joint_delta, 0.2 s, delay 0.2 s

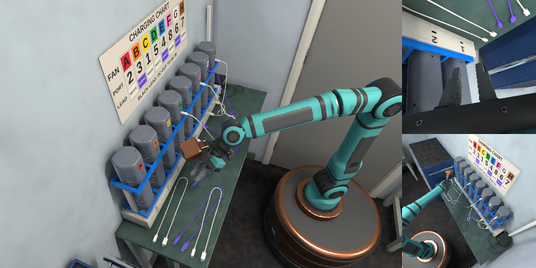R joints -38 -1 106 30 36 -43, 593 495 976, 33 63 -71, -89 46 -1, 22. Camera 308 947 1833, 33 -57 -75, -87 -50 0

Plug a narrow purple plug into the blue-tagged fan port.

R503534535591468381500
